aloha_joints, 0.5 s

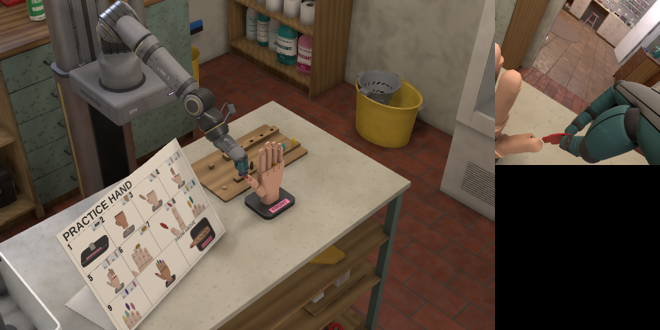R joints 30 49 35 81 -45 16 34, 664 -27 178, 12 18 -98, 99 -14 9, 0, tips 13 32 104, 14 45 105, 5 37 56. Torso joints 591. Base. Camera 1618 -879 1251, -57 52 -63, 67 74 0
[0.532, 0.858, 0.608, 1.413, -0.783, 0.284, 0.601, 0.00, 0.013, 0.032, 0.104, 0.014, 0.045, 0.105, 0.005, 0.037, 0.056, 0.591, 0.000, 0.000, 0.000]

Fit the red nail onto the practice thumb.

[0.435, 0.842, 0.481, 1.455, -0.808, 0.172, 0.714, 0.00, 0.014, 0.037, 0.102, 0.014, 0.041, 0.104, 0.005, 0.037, 0.057, 0.591, 0.000, 0.000, 0.000]
